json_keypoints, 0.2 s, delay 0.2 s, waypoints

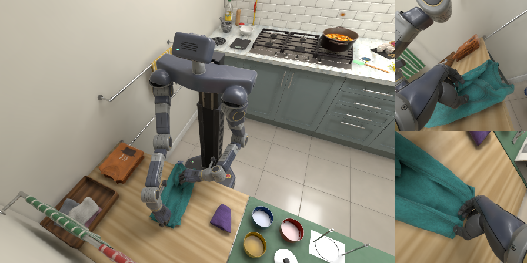R 596 10 815, 10 -47 -88, 3 88 -47, 29, tips 15 25 125, 21 68 125, 4 69 126, -13 69 121, -28 72 109. L 355 43 827, 12 -41 -91, -25 87 -43, 29, tips 15 -24 125, 21 -68 126, 4 -69 126, -12 -70 121, -27 -71 109. Base. Camera 813 411 1899, -58 -33 -75, -44 90 -6
{"right": {"points": [583.8, 67.1, 920.0, 595.1, -11.2, 826.5, 596.6, 32.0, 803.4], "thumb": [15.2, 24.7, 124.5], "index": [21.2, 68.4, 125.1], "middle": [4.0, 69.1, 125.5], "ring": [-12.8, 69.2, 121.2], "little": [-27.7, 71.7, 108.8]}, "left": {"points": [340.5, 91.6, 936.0, 348.5, 64.1, 816.9, 360.7, 21.0, 837.9], "thumb": [15.0, -24.4, 124.7], "index": [20.9, -68.4, 125.6], "middle": [3.8, -69.2, 125.5], "ring": [-12.3, -69.8, 121.3], "little": [-27.3, -71.4, 109.3]}, "base": [0.0, 0.0, 0.000]}

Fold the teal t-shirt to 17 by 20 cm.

{"right": {"points": [587.3, 58.2, 928.2, 595.2, -1.6, 821.6, 597.0, 45.1, 806.8], "thumb": [15.1, 24.9, 124.6], "middle": [4.0, 69.0, 126.2], "ring": [-12.9, 69.3, 121.1], "little": [-28.1, 70.9, 109.7]}, "left": {"points": [345.0, 76.2, 959.3, 347.5, 66.5, 837.1, 359.8, 20.4, 851.2], "thumb": [15.4, -24.0, 124.9], "middle": [3.7, -69.0, 125.6], "ring": [-12.3, -69.9, 121.3], "little": [-27.1, -71.8, 108.8]}, "base": [-0.3, -0.1, 0.000]}
